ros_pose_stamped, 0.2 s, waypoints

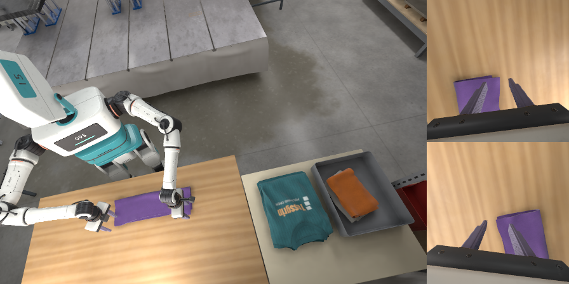R 458 -134 69, 5 -13 -99, -78 62 -12, 62. L 599 253 69, 10 2 -99, 93 -34 9, 61. Base. Camera 876 414 1154, -46 12 -88, 46 88 -12
right_pose: {position: {x: 0.4577, y: -0.1342, z: 0.0692}, orientation: {x: 0.432, y: -0.899, z: 0.071, w: 0.007}}
right_gripper: {position: 0.0616}
left_pose: {position: {x: 0.5987, y: 0.2527, z: 0.0693}, orientation: {x: 0.818, y: 0.573, z: 0.047, w: 0.022}}
left_gripper: {position: 0.0614}
base: {forward: 0.0000, left: 0.0000, turn_left: 0.000}

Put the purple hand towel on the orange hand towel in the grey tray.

right_pose: {position: {x: 0.4566, y: -0.1302, z: 0.0962}, orientation: {x: 0.408, y: -0.910, z: 0.072, w: 0.005}}
left_pose: {position: {x: 0.5958, y: 0.2497, z: 0.0973}, orientation: {x: 0.818, y: 0.572, z: 0.047, w: 0.025}}
